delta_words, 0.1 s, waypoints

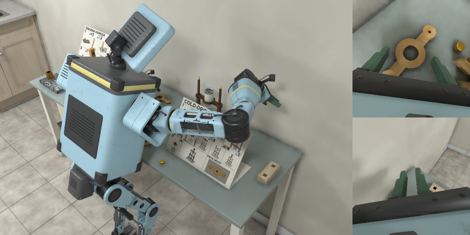R 436 856 1199, 77 64 5, 6 0 -100, 19. L -158 1171 1769, 63 77 -12, -18 -1 -98, 92. Base. Camera 1207, -2 61 79, 100 3 0

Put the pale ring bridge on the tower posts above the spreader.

R right 0 tipaway 0 L right 16 down 18 near 2 ccw 1 B500500500
